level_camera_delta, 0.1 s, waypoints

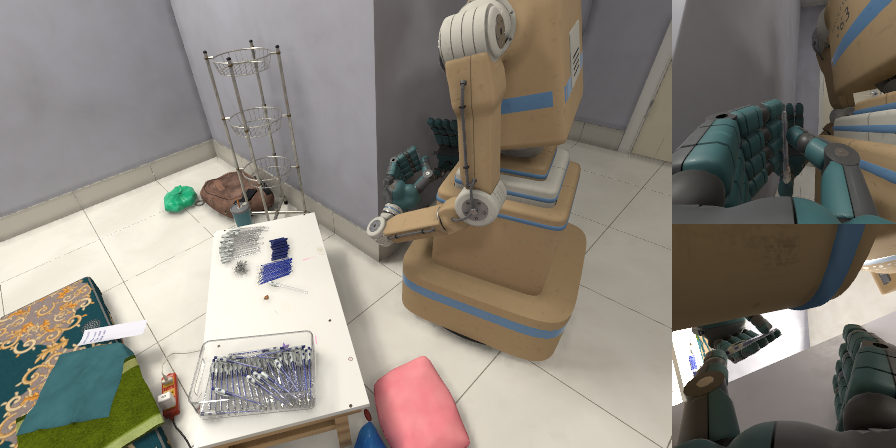R 297 591 1155, -62 -51 -60, 27 -85 44, 156, tips 0 -99 179, 43 93 184, 14 93 184, -14 93 184, -43 93 184. L 218 578 1064, 52 -49 70, 77 -8 -63, 3, tips 0 17 179, 43 -12 183, 14 -12 183, -14 -12 183, -43 -12 183. Camera 847, -5 60 80, 100 9 0

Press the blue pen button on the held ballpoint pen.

R505515505499499501500t500504502i500500500m500500500r500500500l500500500 L500501501500500500497t500489496i500509496m500507497r500507497l500507497
